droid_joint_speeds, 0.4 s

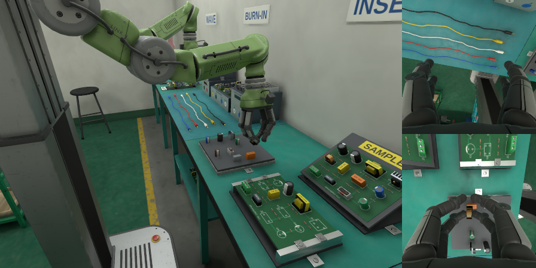R joints -13 -4 44 55 125 121 -30, 503 -156 908, 0 -23 -97, -100 0 0, 6, tips 18 -11 146, 18 11 147, -18 12 146, -18 -12 147. L joints 23 -20 63 70 117 151 -166, 429 348 1017, -1 0 -100, 18 -98 0, 126, tips 18 74 147, 18 -74 147, -18 -74 147, -18 74 147. Torso joints 847. Base. Camera 165 -694 1227, 25 86 -44, 96 -29 -3

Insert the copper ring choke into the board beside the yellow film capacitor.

[0.57, -0.51, 0.30, 0.27, 0.05, -0.11, -0.51, 0.95, 0.000, 0.000, 0.000, 0.000, 0.000, 0.000, 0.000, -0.004, 0.000, 0.000, 0.003, -0.001, 0.00, 0.00, 0.00, 0.00, 0.00, 0.00, 0.00, 0.00, 0.000, 0.000, 0.000, 0.000, 0.000, 0.000, 0.000, 0.000, 0.000, 0.000, 0.000, 0.000, 0.000, 0.000, 0.000, 0.000]
